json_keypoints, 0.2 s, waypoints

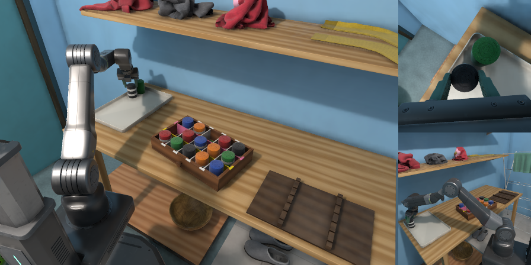R 810 167 81, 40 15 -91, 34 -94 0, 51. Base. Camera -441 -540 768, 78 19 -60, 24 -97 1
{"arm": {"points": [762.1, 148.7, 190.2, 797.4, 199.8, 81.6, 821.7, 133.3, 81.4]}, "base": [0.0, 0.0, 0.000]}

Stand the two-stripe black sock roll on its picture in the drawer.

{"arm": {"points": [762.0, 148.6, 193.8, 800.0, 192.6, 85.1, 819.1, 140.2, 84.9]}, "base": [0.0, -0.1, 0.000]}
